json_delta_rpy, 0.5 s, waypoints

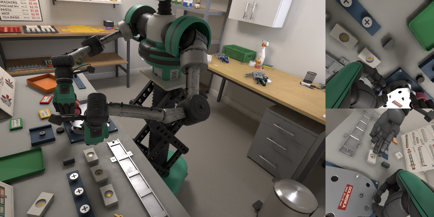R 494 100 60, 0 -1 -100, 27 96 -1, 7, tips 15 31 123, 16 62 125, 7 45 63, -10 42 56, -22 42 50. L 471 232 87, -10 -93 -35, -3 -35 94, 14, tips 15 -32 125, 24 -61 125, 6 -61 125, -10 -40 66, -22 -39 59. Base. Camera 598 837 537, -52 -69 -51, -83 55 10

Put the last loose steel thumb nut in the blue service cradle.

{"right": {"position": {"x": 1.7, "y": -36.9, "z": 26.1}, "rotation": {"roll": 0.0, "pitch": 0.0, "yaw": -5.0}, "grip": 0.00, "thumb": {"thumb_x": 1.0, "thumb_y": 9.5, "thumb_z": -2.5}, "index": {"index_x": 1.6, "index_y": -11.5, "index_z": -3.7}, "middle": {"middle_x": 0.0, "middle_y": 0.0, "middle_z": -0.1}, "ring": {"ring_x": -0.5, "ring_y": -0.5, "ring_z": 0.7}, "little": {"little_x": 0.4, "little_y": 0.0, "little_z": -0.2}}, "left": {"rotation": {"roll": -0.1, "pitch": -0.1, "yaw": 0.0}, "thumb": {"thumb_x": 0.2, "thumb_y": 0.0, "thumb_z": 0.0}, "index": {"index_x": 0.0, "index_y": -0.5, "index_z": -0.2}, "middle": {"middle_x": 0.0, "middle_y": -0.1, "middle_z": 0.0}, "ring": {"ring_x": 0.0, "ring_y": 0.0, "ring_z": 0.2}, "little": {"little_x": 0.2, "little_y": -0.8, "little_z": -0.8}}, "base": {"forward": 0.2, "left": 0.0, "turn_left": 0.0}}
